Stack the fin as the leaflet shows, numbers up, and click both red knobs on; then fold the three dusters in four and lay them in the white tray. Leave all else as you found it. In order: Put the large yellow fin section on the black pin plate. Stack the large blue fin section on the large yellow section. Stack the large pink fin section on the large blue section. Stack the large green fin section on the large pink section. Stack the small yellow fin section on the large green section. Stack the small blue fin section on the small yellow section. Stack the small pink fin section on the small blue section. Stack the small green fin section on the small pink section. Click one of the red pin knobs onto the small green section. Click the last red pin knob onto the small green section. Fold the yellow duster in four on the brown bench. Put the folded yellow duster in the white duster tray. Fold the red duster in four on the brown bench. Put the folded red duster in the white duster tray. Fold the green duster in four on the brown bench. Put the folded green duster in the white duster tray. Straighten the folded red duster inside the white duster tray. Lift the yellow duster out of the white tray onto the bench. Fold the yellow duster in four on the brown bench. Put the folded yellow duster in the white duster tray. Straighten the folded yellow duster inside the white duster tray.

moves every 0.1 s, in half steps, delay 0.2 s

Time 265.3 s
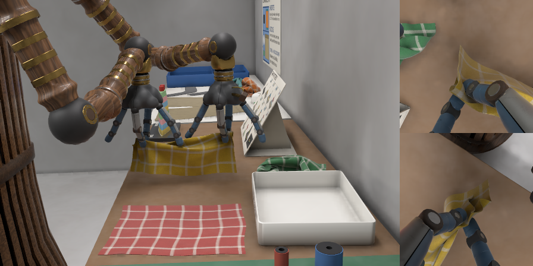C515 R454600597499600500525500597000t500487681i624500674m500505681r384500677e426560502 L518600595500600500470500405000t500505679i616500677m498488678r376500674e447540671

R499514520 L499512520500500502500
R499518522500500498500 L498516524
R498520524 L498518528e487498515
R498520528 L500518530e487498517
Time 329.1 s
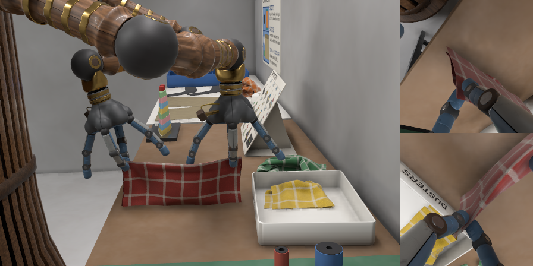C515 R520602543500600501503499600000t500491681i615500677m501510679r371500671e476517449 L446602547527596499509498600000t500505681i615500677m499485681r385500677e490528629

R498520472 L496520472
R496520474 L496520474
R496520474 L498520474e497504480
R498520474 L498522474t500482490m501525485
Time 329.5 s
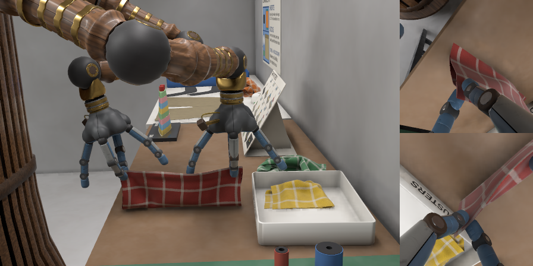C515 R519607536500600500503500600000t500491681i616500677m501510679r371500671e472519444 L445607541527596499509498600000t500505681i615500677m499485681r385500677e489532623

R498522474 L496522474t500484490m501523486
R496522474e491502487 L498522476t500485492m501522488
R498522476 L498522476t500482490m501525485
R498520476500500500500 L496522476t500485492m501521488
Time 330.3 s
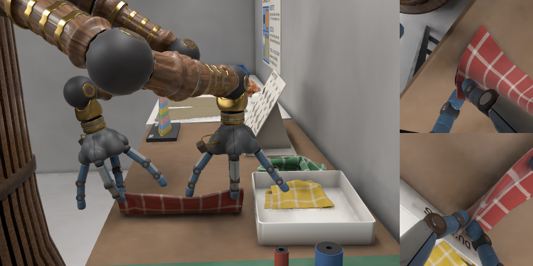C515 R519617523500600500503500600000t500491681i616500677m501510679r371500671e466522437 L445617528527596499509498600000t500505681i615500677m499485681r385500677e485537612

R498520476 L498520474t500482490m501525485
R496520474 L498520474t500483490m501523486e495502478
R496520474 L496518474t500485491m501522487
R498518474 L498518474t500482490m501525485
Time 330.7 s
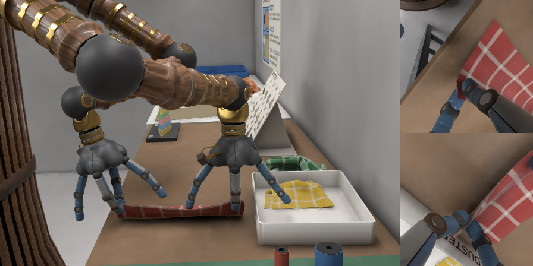C515 R519622517500600500503500600000t500491681i616500677m501510679r371500671e462524434 L444623522527596499509498600000t500505681i615500677m499485681r385500677e483539607

R498514476 L495516478t500480488m501528482
R497510480 L497510480t500485492i499500500m501521488r501500500
R497508484 L499506484
R499506488 L497506488
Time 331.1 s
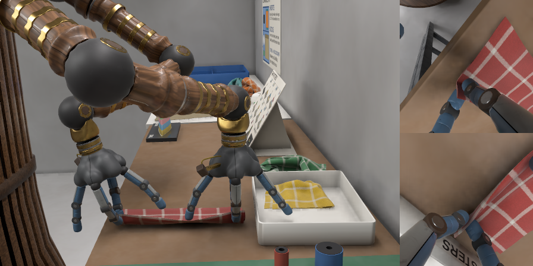C515 R518627511500600500503500600000t500491681i616500677m501510679r371500671e459525431 L444627516527596499509498600000t500505681i615500677m499485681r385500677e481541601

R499502492 L499504492i501500500r499500500
R498500496 L498502496
hold
hold
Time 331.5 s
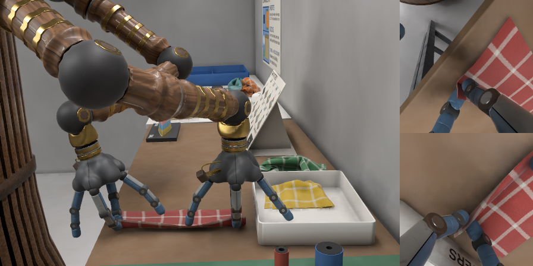C515 R518629508500600500503500600000t500491681i616500677m501510679r371500671e457526430 L444629513527596499509498600000t500505681i615500677m499485681r385500677e480542599

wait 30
Lt500484491
hold
hold
hold
hold
hold
hold
hold
hold
hold
hold
R498498498 L498498500
R498498496t500520486i505500498m499473480r498500498 L498498496t500492495i505500498m501514491r495500498
R498498496t500495495i516500492m499501494r495500496 L498500496t500513500i516500491m501493497r483500491
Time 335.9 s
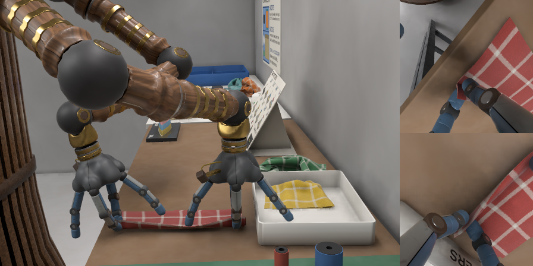C515 R518629507500600500503500600000t500491681i616500677m501510679r371500671e457526430 L444629512527596499509498600000t500505681i616500677m499486681r384500677e480542599

R498498496t500474499i522500487m499524499r486500489 L498500496t500533499i522500486m501474500r477500486
R498498496t500469500i520500487m499530501e502494498 L498498496t500537500m501473500r481500487
R498498496t500475501i515500489m500533503 L498498496t500524499i515500489m500475501r486500490
R498498496t500485500i510500492m500519502r493500494 L498498496t500512498r490500492
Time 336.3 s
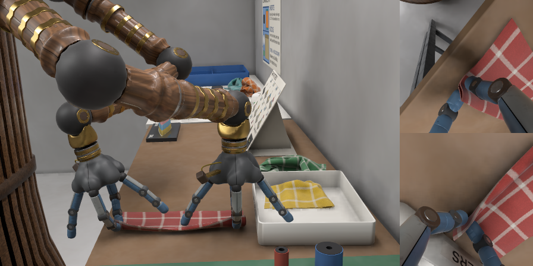C515 R518629506500600500503500600008t500485677i629500670m500513675r370500670e456526429 L444629511527596499509498600018t500518681i629500670m500480678r370500670e479542598

R496500496r495500496 L498498496i507500495
R496500496i502500498r495500496 L498498494i504500497
R498498496i502500498 L498500494
R498498496r495500495 L496500496
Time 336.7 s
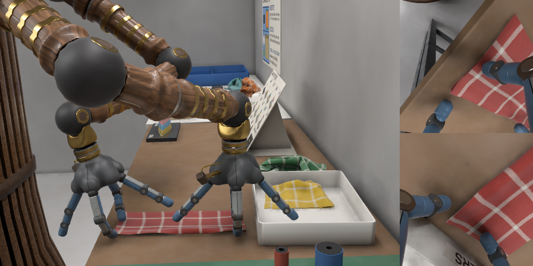C515 R518629505500600500503500600068t500456679i644500659m500544679r361500664e456525428 L444629510527596499509498600069t500544679i644500659m500456679r354500658e479542596

R498498496i503500497r497500497 L496498498
R498498496r497500497 L498498496
R498498496r495500496 L498498496
R498498496 L498500496
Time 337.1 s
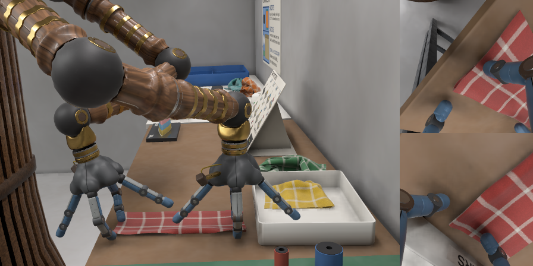C515 R518629503500600500503500600070t500455679i644500660m500544679r357500661e455524427 L444629508527596499509498600070t500545679i646500658m500455679r354500657e479542595

R498498496r497500497 L498500496
R496498496 L498498496
R496498496 L498498496
R498498496 L498498496
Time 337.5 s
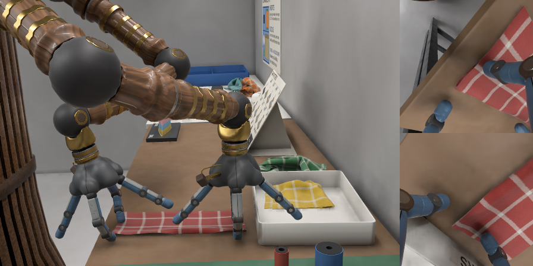C515 R518629502500600500503500600070t500455679i644500660m500544679r354500657e455524426 L444629507527596499509498600070t500545679i646500658m500455679r354500657e478542594

R498498494 L498498496
R498498494 L498498496
R498498496 L498498496
R498498496 L498500496
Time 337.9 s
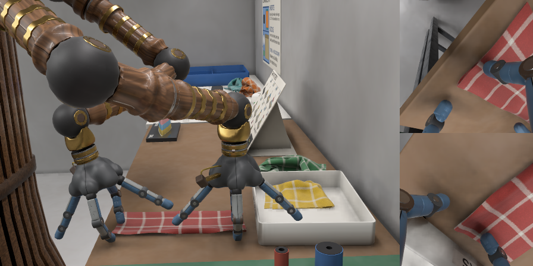C515 R518629500500600500503500600070t500455679i644500660m500544679r354500657e454524426 L444629506527596499509498600070t500545679i646500658m500455679r354500657e478542593

R498498496 L498500496
hold
hold
L498498502
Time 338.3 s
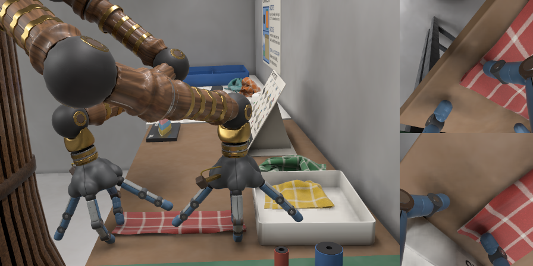C515 R518629499500600500503500600070t500455679i644500660m500544679r354500657e453524425 L444629504527596499509498600070t500545679i646500658m500455679r354500657e477542592

hold
R498496502
R498492502 L498494502
R498486502 L498486502e508490499
R498474502 L498474502e510484497
R498462502 L496462502
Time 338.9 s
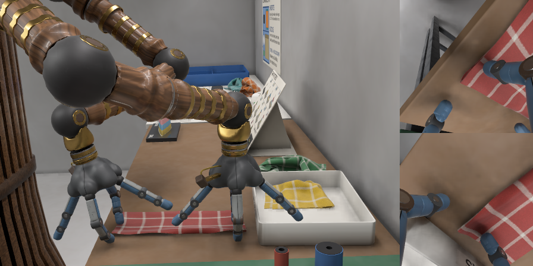C515 R518628499500600500503500600070t500455679i644500660m500544679r354500657e453524425 L443628504527596499509498600070t500545679i646500658m500455679r354500657e477542592

R498448502 L496452506
R498440502e509468489 L497446514498500500500
R498436504500502502500 L500448530
R496438504500506502500t500498500m500503500 L505456546500498502500
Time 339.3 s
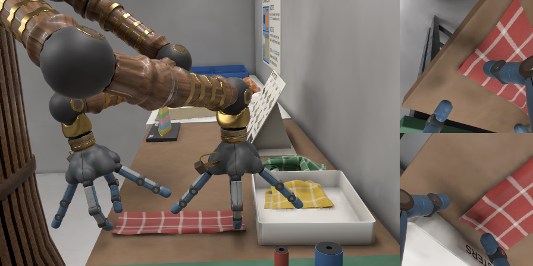C515 R518618499500600500503500600070t500455679i643500660m500544679r354500657e453520423 L443619505527596498509499600070t500545679i646500658m500455679r354500657e480539592

R489452507500514500500t500497500 L510466561500496504500e522484554
R485468511500520500500 L511472571502496504500
R483482515500526500500 L511476575502496504500
R479492515500530502500 L511476575500496504500
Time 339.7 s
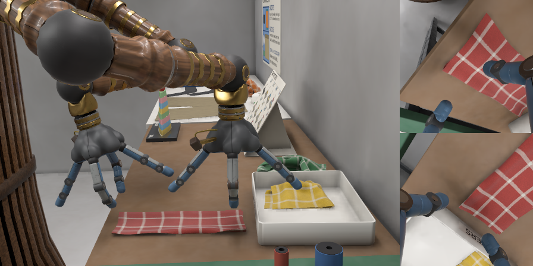C515 R516607500500600500511500599074t500453679i643500660m500547679r354500657e454514420 L445610516526597498508500600070t500545679i646500658m500455679r354500657e484536601

R477496514500530502500 L511476575500496506500
R479494517500530500500 L511476577502496506500e513480579
R479494517500530500500e498512504 L511476577502496504500e511476579
R477496514500530500500 L513476575502494504500e507476581
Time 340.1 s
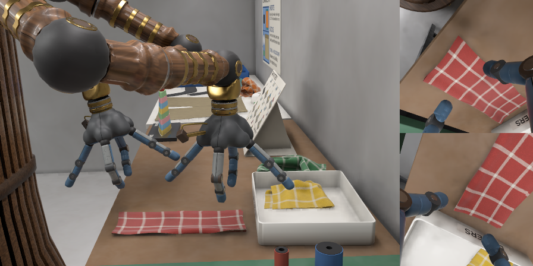C515 R512605503500600500533500594075t500452679i643500660m500547679r354500657e452517420 L448605532522598497505502600070t500545679i646500658m500455679r354500657e488534619

R477496514498530500500 L517480573502494504500
R477496514500530500500 L523482570502492506500
R475500516500530500500 L533486568500488506500
R473504514500532500500 L540492565500486504500
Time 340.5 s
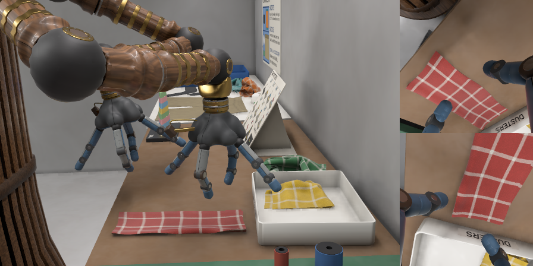C515 R508604506500600500555500584075t500452679i643500660m500547679r354500657e450520420 L451600549519598498501502600070t500545679i646500658m500455679r354500657e489529637

R471508516500532502500 L546494563500484504500
R469510514500530502500 L550494561500482504500
R469512514500530500500 L550494561500482504500e476468583
R469512514500530500500 L550494562500482504500
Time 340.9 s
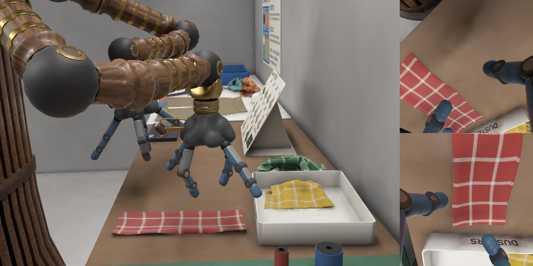C515 R502606509500600500574500567075t500452679i643500660m500547679r354500657e446527421 L461598563515599499489503599070t500545679i646500658m500455679r354500657e486524658

R467512514500530500500 L548494561500482504500
R467512514498530500500 L550494561500482504500
R469512514498530500500e485526509 L550494560500482504500
R469512514500530500500e483526509 L550494562500482504500
